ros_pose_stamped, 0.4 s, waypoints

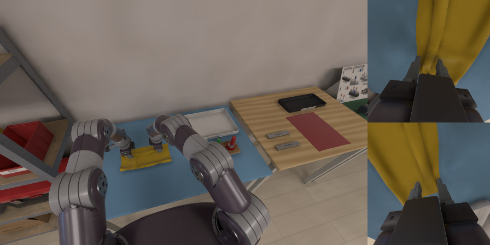R 556 7 36, 18 -1 -98, 98 -5 18, 42. L 561 184 31, 16 0 -99, -99 4 -16, 42. Base. Camera 20 -18 827, 65 -16 -74, -24 -97 0
right_pose: {position: {x: 0.5560, y: 0.0073, z: 0.0359}, orientation: {x: 0.721, y: 0.687, z: 0.061, w: 0.065}}
right_gripper: {position: 0.0417}
left_pose: {position: {x: 0.5607, y: 0.1842, z: 0.0310}, orientation: {x: -0.689, y: 0.720, z: -0.058, w: 0.058}}
left_gripper: {position: 0.0421}
base: {forward: 0.0000, left: 0.0000, turn_left: 0.000}

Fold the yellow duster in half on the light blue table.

right_pose: {position: {x: 0.5685, y: -0.0287, z: 0.0311}, orientation: {x: 0.723, y: 0.690, z: -0.013, w: -0.012}}
left_pose: {position: {x: 0.5681, y: 0.2369, z: 0.0257}, orientation: {x: -0.691, y: 0.723, z: 0.018, w: -0.013}}
base: {forward: 0.0001, left: 0.0000, turn_left: 0.000}
